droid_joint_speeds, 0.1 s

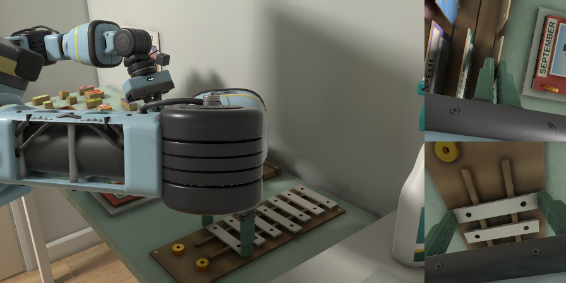R joints 132 62 -114 120 -93 74 -123, 438 -297 805, 0 0 -100, -2 100 0, 104. L joints 114 37 -81 102 98 -68 152, 520 66 889, 2 -49 -87, -100 0 -2, 6. Torso joints 346. Base. Camera 40 -853 1278, 52 76 -39, 81 -58 -5

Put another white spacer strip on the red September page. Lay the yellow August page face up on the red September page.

[0.00, 0.00, 0.00, 0.00, 0.00, 0.00, 0.00, 0.11, 0.00, 0.00, 0.00, 0.00, 0.00, 0.00, 0.00, 0.97, 0.000, 0.000, 0.000, 0.00]
